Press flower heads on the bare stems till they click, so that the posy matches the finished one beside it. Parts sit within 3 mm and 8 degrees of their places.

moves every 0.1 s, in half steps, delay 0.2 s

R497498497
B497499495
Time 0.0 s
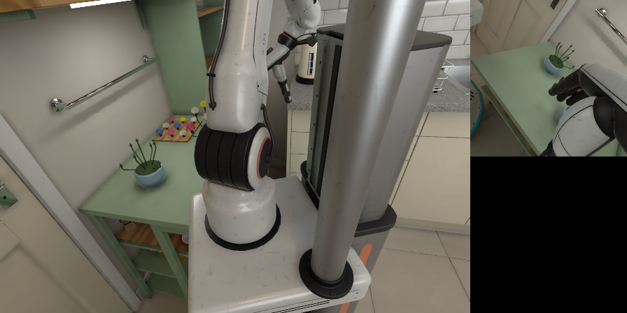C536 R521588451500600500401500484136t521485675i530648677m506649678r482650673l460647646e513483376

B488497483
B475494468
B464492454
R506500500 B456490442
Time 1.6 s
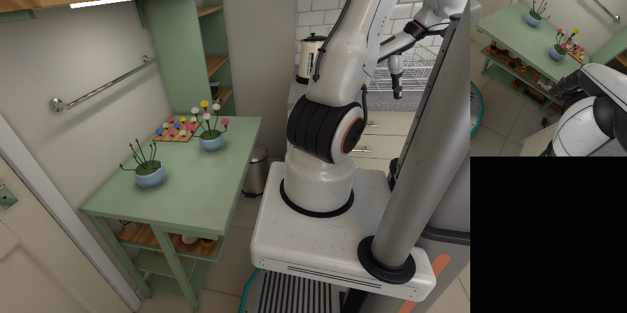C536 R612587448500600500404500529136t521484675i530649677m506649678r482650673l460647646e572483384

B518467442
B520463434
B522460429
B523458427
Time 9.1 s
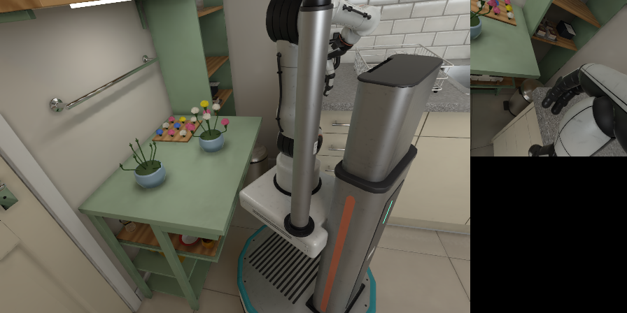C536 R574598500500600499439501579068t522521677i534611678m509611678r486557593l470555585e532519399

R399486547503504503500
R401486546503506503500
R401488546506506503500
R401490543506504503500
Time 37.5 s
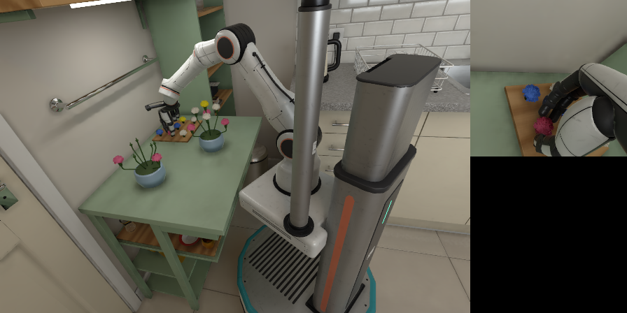C536 R401646526499600503448497585029t521540676i534591678m509592678r486557590l470556581e499536445

Rt502520494i498488496r500501496l500501497
R501496499t502521494r500501496l500501497
R501486499r499501496l500501497
R501474499t502522494m499490496r499501496l500501497
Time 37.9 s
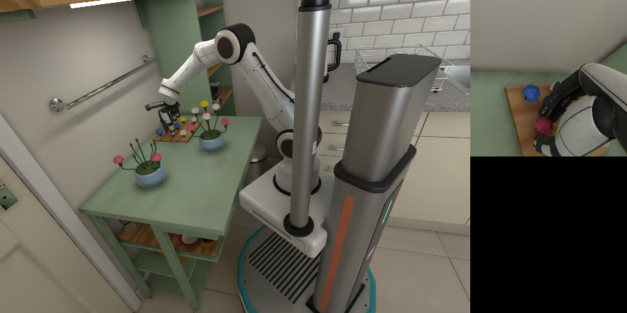C536 R401645526499600503448497585029t521540676i534590678m509591678r486558585l470558576e499536445

R500460489500498500500t503523494m499489496l500501497
R500450473500496500500i498488497r500502498
R499444452500490500500t503524493i498487496r500502498
R498444436500484500500
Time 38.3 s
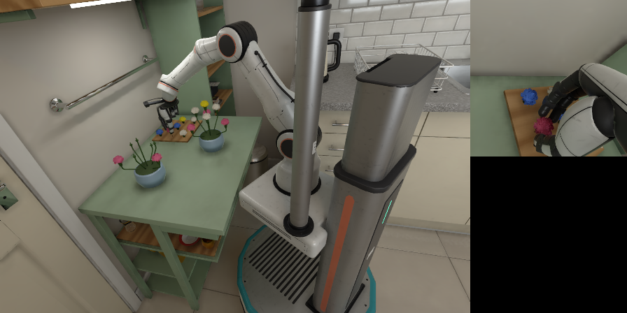C536 R401638523498600503446497584029t521540677i534590678m508591678r486559581l469559573e501533442

R497444421500480500500t503526492i498485495m500488495r499502499
R496446411499476499500
R498448409499472499500
R499448408497470500500
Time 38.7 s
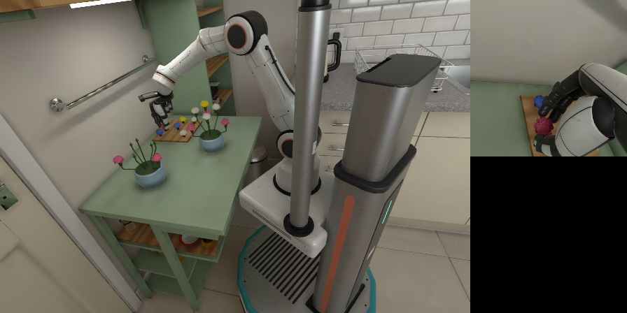C536 R400626506498600503435496576029t521540676i534590678m509591677r485561580l469559572e509527433

R501452407497472500500
R499456405497472500500
R499462408497476500500
R502470414497480500500
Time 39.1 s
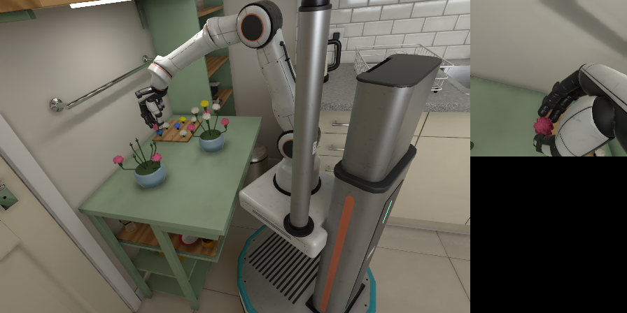C536 R399616486498600503420496560029t521540676i534590678m509591677r485561580l469559572e518522425

R501480422497486500500
R500488432497492500500
R499498449497496497500
R499504463
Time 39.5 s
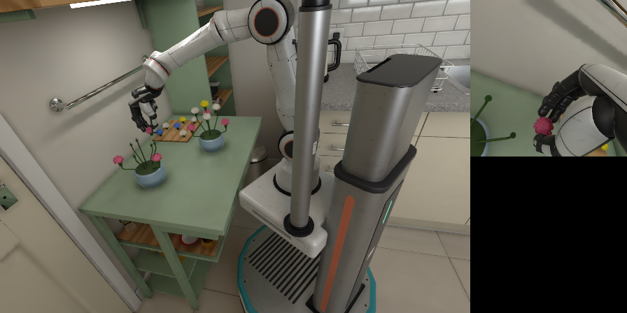C536 R399612469497600503414496551029t521540676i534590678m509591677r485561580l469559572e524520420

R501504477
R501502486
hold
Rt504527492
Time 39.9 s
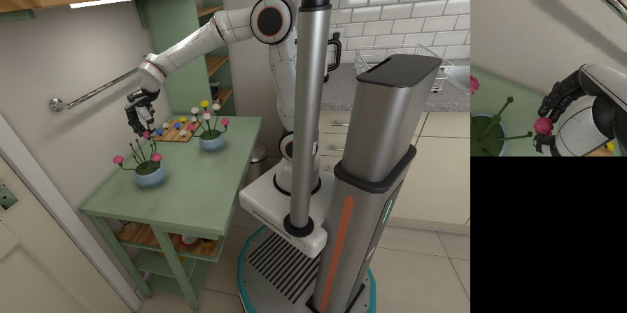C536 R399612463498600502414498551029t521540676i534590678m509591677r485561580l469559572e525520419

hold
hold
R504506499497500497500
R504512499496500496500
R503516500
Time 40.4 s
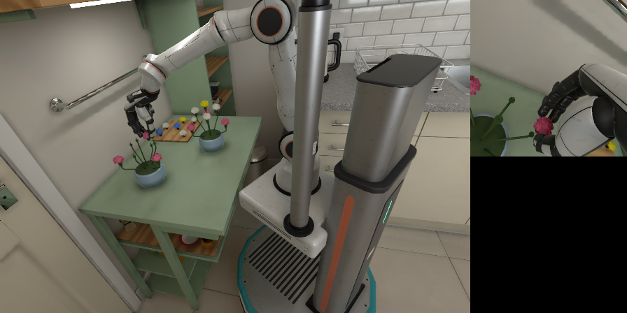C536 R398613463499600501414498551029t521540677i534590678m509591677r485561580l469559572e524520419

R501514501
R503514500
R503516500
R503518500
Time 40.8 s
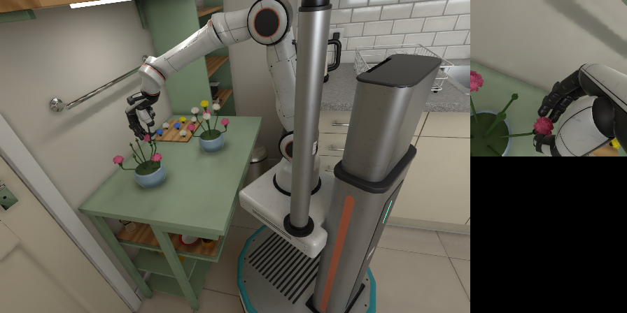C536 R399617463501600500414501551029t521540677i534590678m509591677r485561580l469559572e522520420

R503520500
R503524500
R504524502
R504514502t502527492i497487496
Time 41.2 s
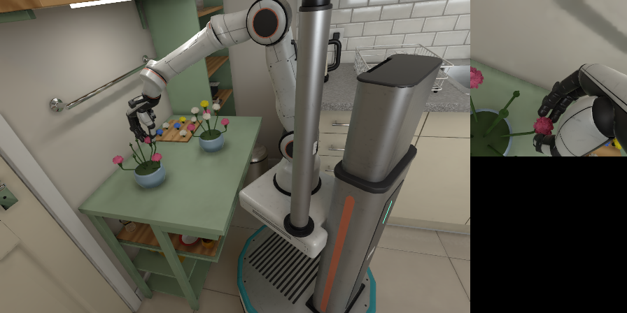C536 R398619463500600500414500550029t522540677i534589678m509591677r485561580l469559572e522520420

R506502500
R504494502
R503488503
hold
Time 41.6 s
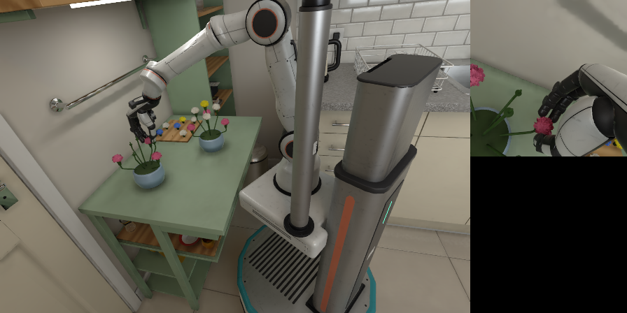C536 R399619462501600499414501551028t521541676i534590678m509591677r485561580l469559572e522520420

R503492503
hold
hold
R503496503t501514496i499493498m500495498
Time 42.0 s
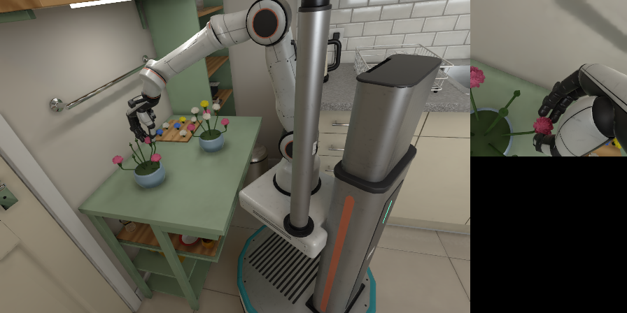C536 R399618463501600500414501551028t522541677i534590678m509591677r485561580l469559572e522520420

Rt500501500i500500501m500499500
R503486503t500499500i500501500m500501500
R504476504t500499500i500501500m500502500
R506468519t500498500i500502500m500503500
R510470537500498500500t499496500i500506500m500505500r500499502l500499502
R513482561500496500500t499491500i500511500m500510501r501497505l500498505
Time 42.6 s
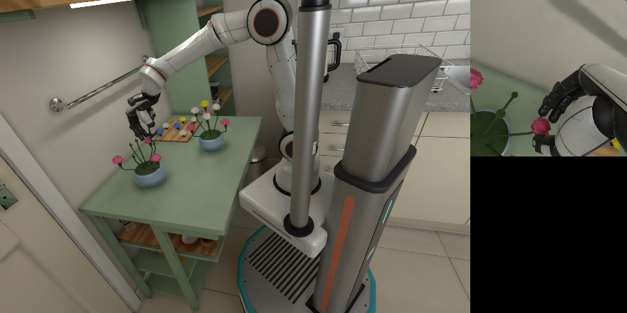C536 R399615464500600500414500551031t522539677i534592678m509592677r485561580l469559572e523520420

R520500580501494501500t499487500i500514500m500514501r501495506l501496506
R526516590501492501500r500498508l501498507
R532524596501490501500
R533530595500490503500r500501505l501500505
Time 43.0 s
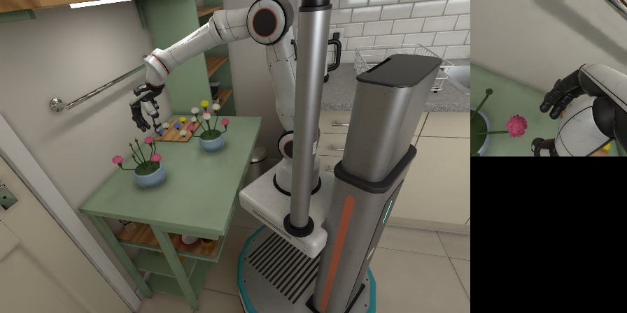C536 R402613478500600500412500547056t521528677i534605679m509605678r486557586l469556578e522521424

R532534593501490504500r500500503
R535538593503490503500r500500503
R536540589503490503500l500500501
R537544581503492503500
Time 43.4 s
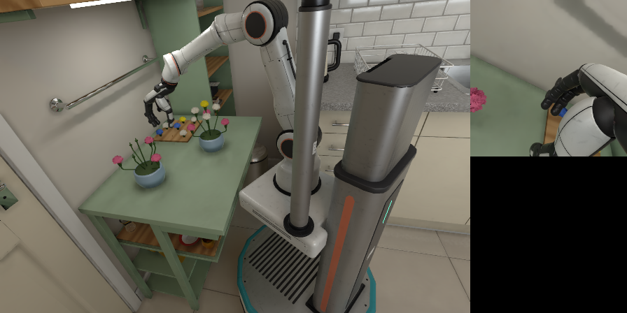C536 R408620498499600500408499540062t521524677i534608679m509608678r486558592l470555584e518523433

R534544569503494500500
R528542556503494500500
R524542543
R519536529
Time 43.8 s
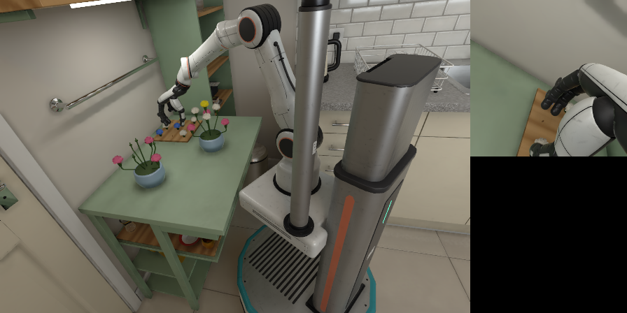C536 R415630515498600500406498534062t521524677i534608679m509608678r486558593l469555584e515527442

R514528517
R508518509
R504512504
hold
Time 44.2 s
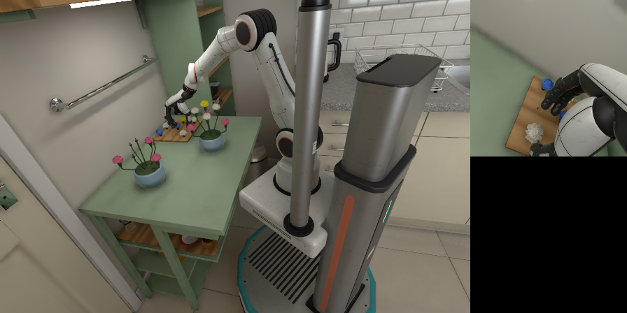C536 R418638521497600501405497533062t521524677i534608679m509608678r486558593l469555584e514529446

hold
hold
hold
R503514497t500506500i500493500m500494500
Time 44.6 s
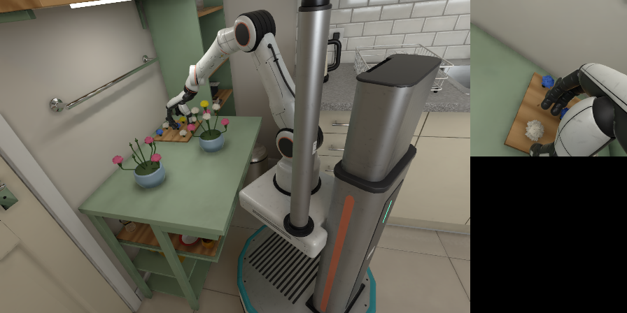C536 R418639522497600501406497533062t521524677i534608679m509608678r486558593l469555584e514529446

R502530496
R502532496t500505500i500493500m500494500
R501522499t500504500i500493500m500494500
R501510499t500504500i500493500m500494500
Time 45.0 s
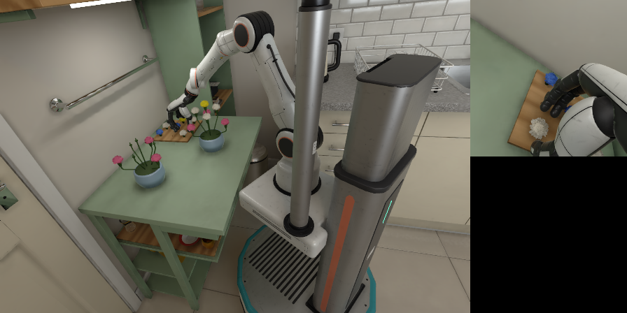C536 R418644521498600501405497533050t521530677i534601679m509602678r486558593l469555584e512530448

R501504499t500505500i500493500m500494500
Rt500505500i500493500m500494500
Rt500505500i500493500m500494500
Rt500505500i499498500m500494500
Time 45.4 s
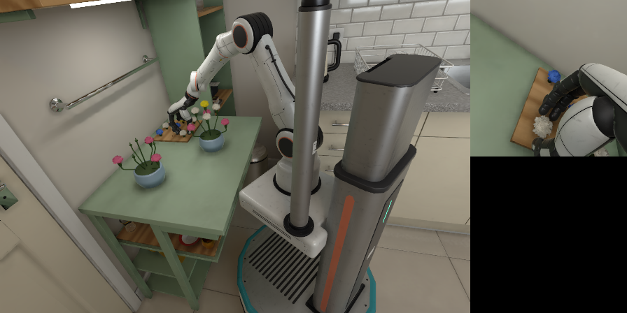C536 R418646521497600501406497533037t521535677i534592679m509594678r486558593l469555584e512531448

Rt500505500i499499499m500494500
Rt500505498i499493498m500497498
Rt501515496i499488497m500493496r500500497l501501497
Rt501522494i498485496m500490495r500500496l501501496
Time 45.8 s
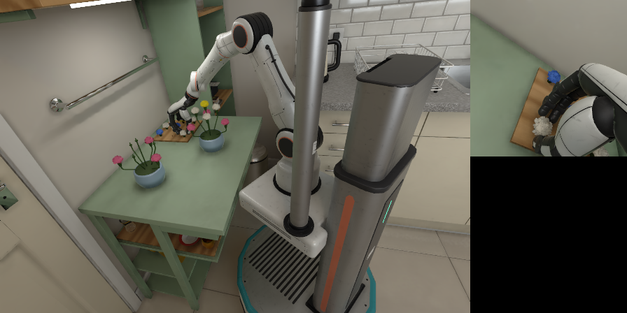C536 R418645521497600501406497533032t522537677i534591679m509590679r486558593l469555584e512531448

Rt502521495i498488497m500492497r500500496
Rr500500496l501501496
Rr500500496
Rr500501496l501501497
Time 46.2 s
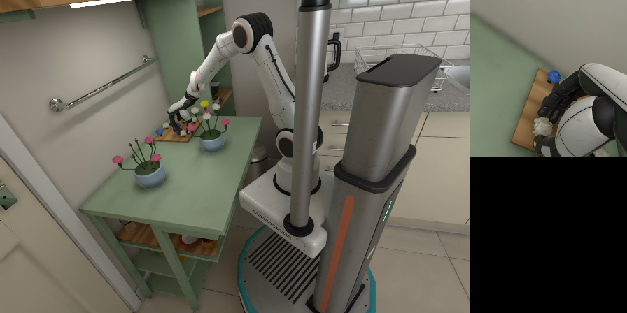C536 R418646521497600501406497533029t521538677i534589679m509589678r486558588l470557580e512531448

Rr500501496l500501497
hold
Rr499501496l500501497
hold
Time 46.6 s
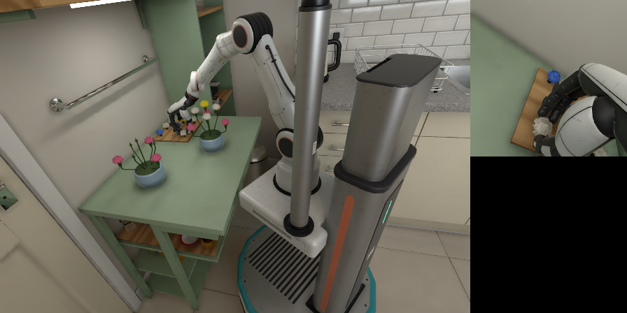C536 R418646521497600501406497533029t521538677i534589679m509589678r486558583l470558576e512531448

R501488499r499501497l500501497
R500474497
R495462483r500502499
R490458466
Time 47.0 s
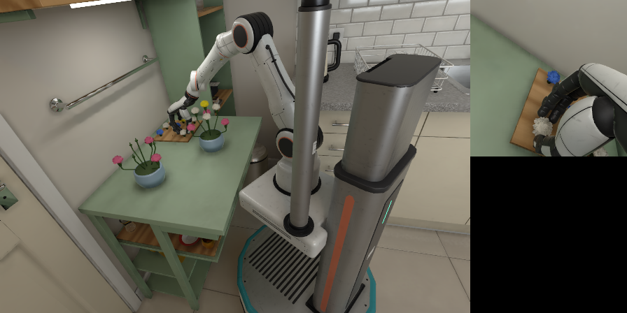C536 R418643521497600501406497533029t521538677i534589679m509589678r486559580l469559572e513530447

R486452447
R487442436500502500500t502523494i498487496m499491497
R487434427t503525493i497485495m499490496
R487432422499504499500t503528492i497484495m499488496
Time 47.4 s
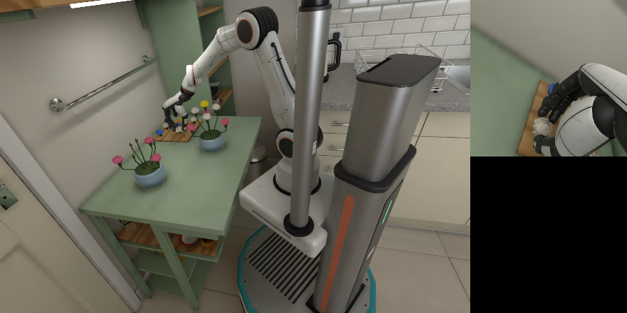C536 R415633511497600502406497533029t521538677i534589679m509589678r486561580l469559572e517525439

R487432419497506500500
R489432420497506500500
R490432419499506499500m500489495
R490434416499506499500
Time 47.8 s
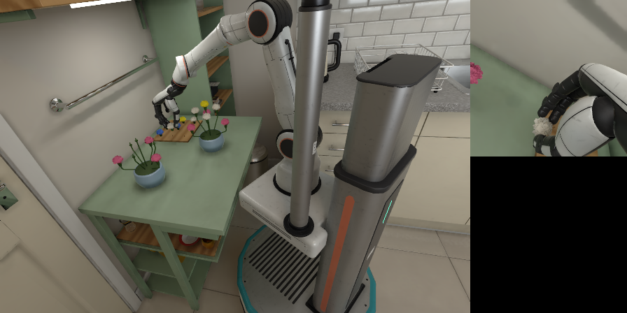C536 R413618494497600501407497537028t521539677i534588679m508588678r486561580l469559572e525520427

R489438415500506500500
R488440413499506499500
R488444413499506499500
R486444409497506500500
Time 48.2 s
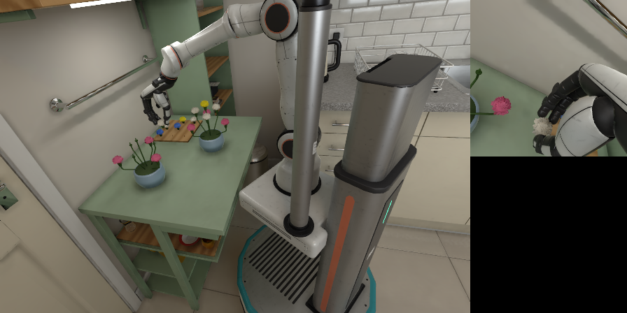C536 R410605475497600502410497542028t521538677i534588679m509588678r486561580l469559572e533518419

R486450406497506500500
R484456406499506499500
R479466404499506499500
R478480403497504500500
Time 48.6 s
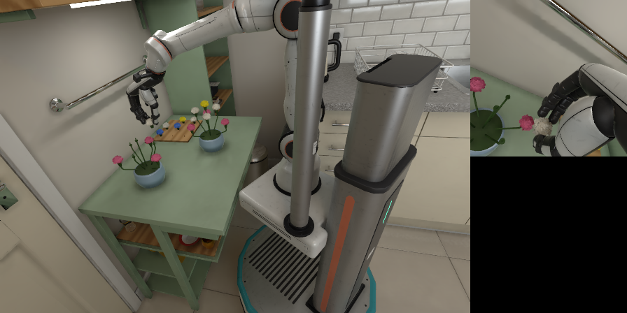C536 R407594455497600502412496547028t521538677i534588679m509588678r486561580l469559572e538518415

R475498409497502500500
R475514417499502499500
R476530435
R476536454496500498500
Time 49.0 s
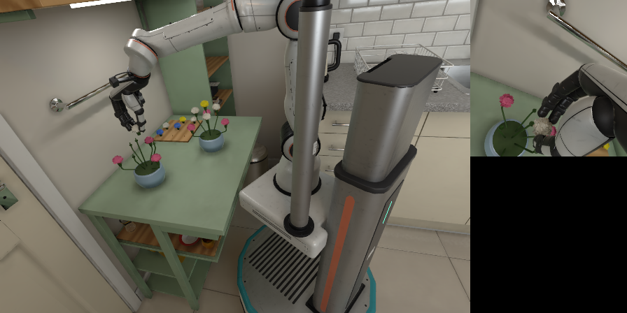C536 R401593435498600503414497550028t521538677i534588679m509588678r486561580l469559572e536518414

R483532472
R488526484
R492518491497500500500t503525492i498486495m500491496r500501499
R496510496t502520494i498489496m500494497
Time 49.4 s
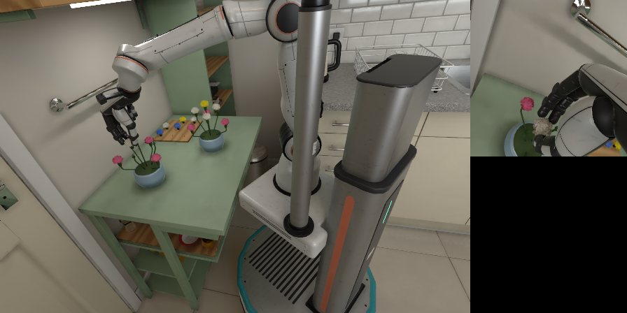C536 R397600428499600501414498551028t521538677i534588679m509588678r486561580l469559572e530518413

hold
Rt502520495m499493497
hold
R501498501
hold
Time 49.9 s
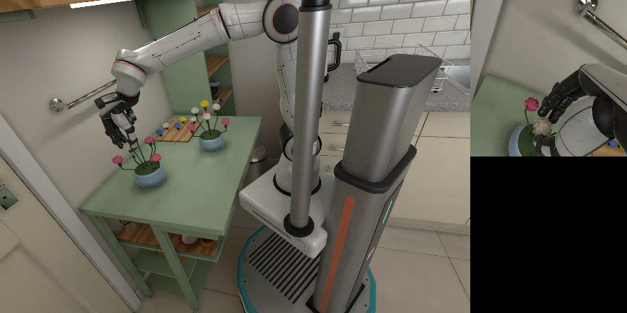C536 R396602427499600500414499551029t521539676i534589678m508589678r486561579l469559572e529519413

hold
R503504503
R504508504497500500500
R503512503
R503514500
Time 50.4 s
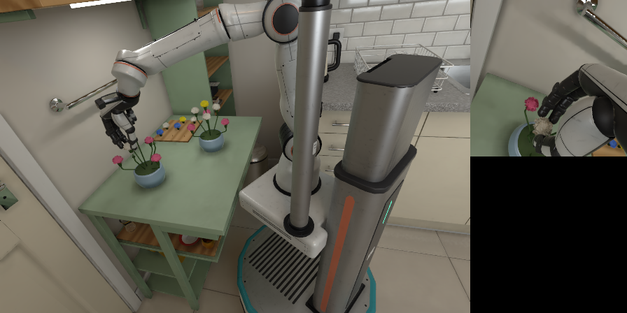C536 R396603428499600499414500551029t521539676i534589678m508589678r486561579l469559572e529519414

R503518500
R503518500
R503518500
R503516500
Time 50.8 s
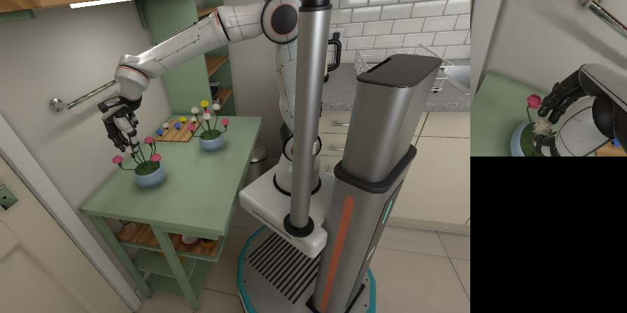C536 R396607427499600499414500551029t521539676i534589678m508589678r486561579l469559572e528519414

R504522502t502523493i498487496m500492497
R504524502t503526493i498486496m500491497
R504516502t503528492i497484495m500488495
R503506503
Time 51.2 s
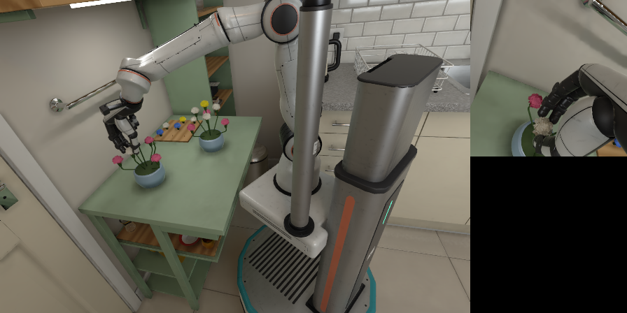C536 R396607427498600499414499551029t521538676i534588678m508589677r486561579l469559572e528519414

R501498501
R503492500m500489496
R504492502
Rt502521495i498487497m500492497
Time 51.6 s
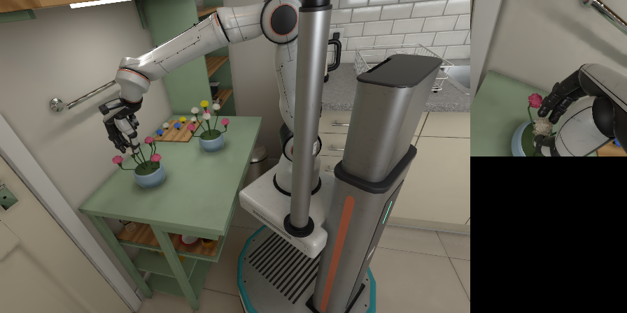C536 R396607427499600499414500551028t521539676i534588678m509588677r486561579l469559572e528519414

R501492501t502522494i498487496m499491496
Rt502525493i497485496m499489496
Rt502520495i498489497m500492497
R503496500t501507499i499496499m500498499
Rt500499500i500501500m500501500
R503486500t500499500i500502500m500502500
R503476503t500499500i500502500m500502500
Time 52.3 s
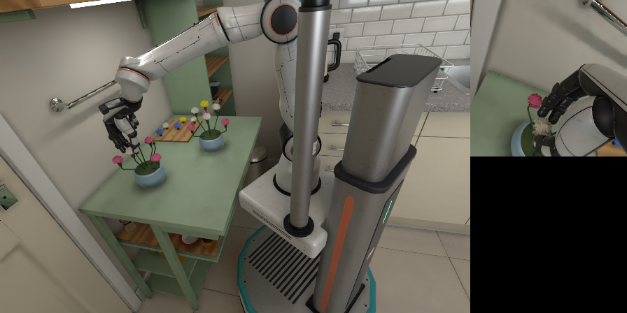C536 R396607427499600499414500551030t521537677i534589679m509589678r486561579l469559572e528519414

R506466519t500498500i500503500m500503500
R510464537t500494500i500510499m500509500r500497506l501498505
R516468561500502500500t500489500i499514499m500513500r500498505l500498505
R520476580500504500500t500488499i499515499m500515500r500497509l501497508
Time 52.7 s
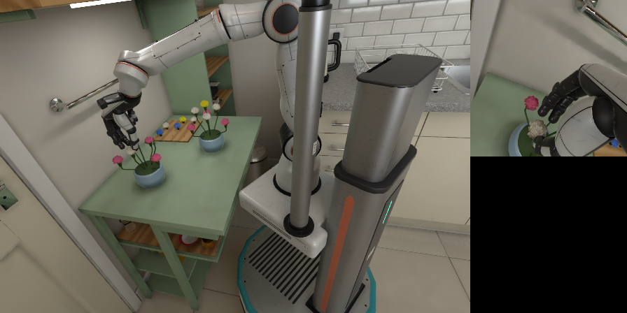C536 R397601430499600499414500551035t521535677i534592679m509592678r486561579l469559572e530518414

R522488594500508500500t500493500r500499506l500499505
R523498601501512501500t500498500i500504500r499500505l500500504
R526508607503514500500r500500503l501500502
R527516606503516500500r500500503l501499503
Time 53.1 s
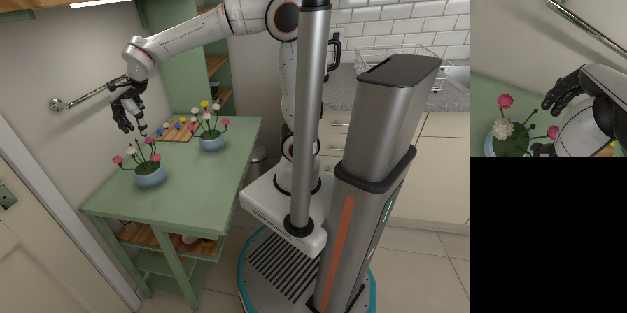C536 R401597448499600499416500554063t521524677i533608678m509608678r486558589l469556581e532518416

R526520604503516500500l501500502
R527522600503518500500r500499502l500500502
R527526603503520500500
R527528600503520500500
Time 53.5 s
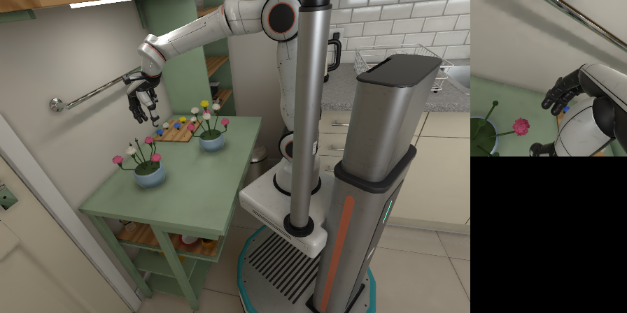C536 R406601471499600499423500564063t521524677i534609678m509609678r486558592l470556584e530519419

R527530600503520500500
R526532599503518500500l501500500
R527534600504520499500
R528534597506520500500
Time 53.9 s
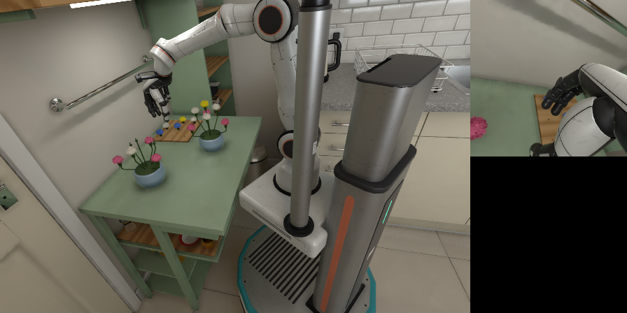C536 R411607493499600499433500574063t521524677i534609678m509609678r486557594l469556584e525520424

R528536597504518502500
R526538596503518500500
R526538596503518500500
R525540594504516502500
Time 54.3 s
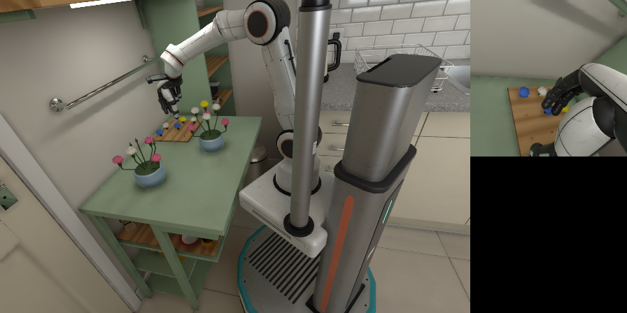C536 R417615514499600501444499583063t521524677i534609678m509609678r486557594l470556584e519523432

R525542594504514502500
R525544591503512500500
R525544586503508500500
R523542580
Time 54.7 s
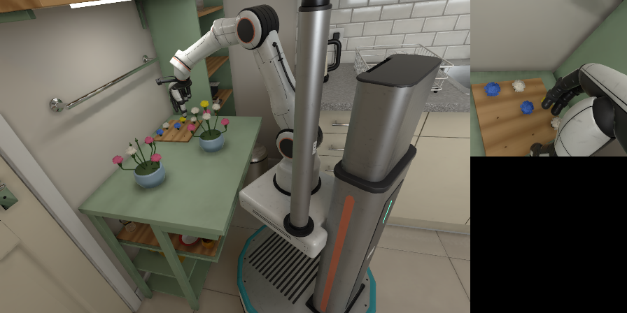C536 R422624535499600501453498588063t521524677i534609678m509609678r486557594l470556584e513528442

R517538569504502502500
R514536556
R508530539503502500500
R505524526
